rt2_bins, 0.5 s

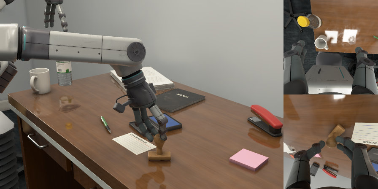R 441 -688 76, 23 -32 -92, 4 95 -32, 29, tips 0 -24 145, 12 21 146, -12 24 147. L 490 -4 283, 0 0 -100, 0 -100 0, 126, tips 0 75 145, 12 -74 147, -12 -74 147. Camera -117 -1343 495, 58 75 -33, 79 -61 -1

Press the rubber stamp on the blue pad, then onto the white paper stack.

0 129 127 124 128 128 128 215 128 130 128 128 123 128 128 124 128 128 128 128 128 128 128 0 128 128 128 128 128 128 128 128 128
